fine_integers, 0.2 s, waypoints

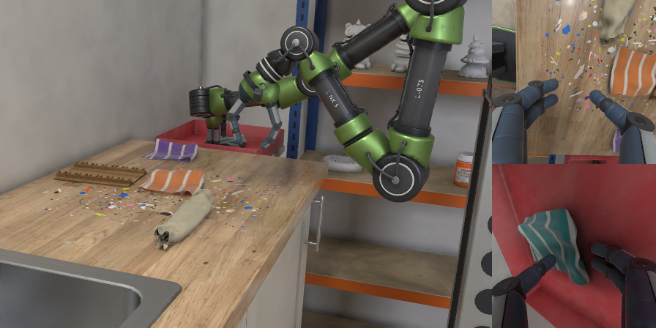R 699 -343 900, 0 -55 -84, 0 84 -55, 47, tips 0 -33 146, 12 31 147, -12 31 147. L 438 191 1042, 10 0 -99, 99 14 10, 42, tips 0 30 145, 12 -29 147, -12 -29 147. Base. Camera 93 1395 1330, 27 -92 -27, -95 -30 5
69914,-34344,89953,7,-30113,8947,4705,0,-3293,14567,1152,3114,14655,-1151,3130,14691,43763,19131,104207,20110,23131,1077,4173,0,2979,14528,1151,-2905,14675,-1152,-2903,14683,0,0,0

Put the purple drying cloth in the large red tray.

69877,-32715,90394,5,-30401,7919,4742,0,-3316,14561,1152,3177,14646,-1151,3195,14682,43773,19125,104203,20106,23129,1070,4182,0,2984,14524,1152,-2914,14669,-1152,-2921,14682,4,15,1
